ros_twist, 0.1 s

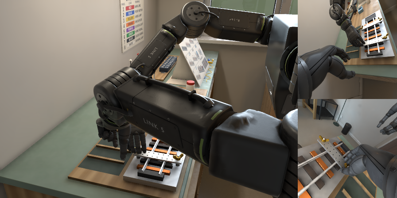R 458 132 66, -13 -4 -99, -29 96 0, 20, tips 13 23 105, 18 56 106, 4 56 105, -11 56 102, -24 58 91. L 453 301 173, 0 0 -100, -58 82 0, 36, tips 12 -15 105, 20 -63 105, 6 -64 105, -9 -34 55, -18 -33 50. Base. Camera 248 750 514, 27 -87 -41, -96 -30 0

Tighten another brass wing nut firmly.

right_twist: {linear: {x: 0.000, y: 0.000, z: 0.000}, angular: {x: 0.00, y: 0.00, z: 0.00}}
right_gripper: {position: 0.020}
right_thumb: {thumb_x: 0.000, thumb_y: 0.000, thumb_z: 0.000}
right_index: {index_x: 0.000, index_y: 0.000, index_z: 0.000}
right_middle: {middle_x: 0.000, middle_y: 0.000, middle_z: 0.000}
right_ring: {ring_x: 0.000, ring_y: 0.000, ring_z: 0.000}
right_little: {little_x: 0.000, little_y: 0.000, little_z: 0.000}
left_twist: {linear: {x: 0.000, y: 0.000, z: 0.000}, angular: {x: 0.00, y: 0.00, z: 0.00}}
left_gripper: {position: 0.036}
left_thumb: {thumb_x: 0.000, thumb_y: 0.000, thumb_z: 0.000}
left_index: {index_x: 0.000, index_y: 0.000, index_z: 0.000}
left_middle: {middle_x: 0.000, middle_y: 0.000, middle_z: 0.000}
left_ring: {ring_x: 0.000, ring_y: 0.000, ring_z: 0.000}
left_little: {little_x: 0.000, little_y: 0.000, little_z: 0.000}
cmd_vel: {linear: {x: 0.000, y: 0.000}, angular: {z: 0.00}}
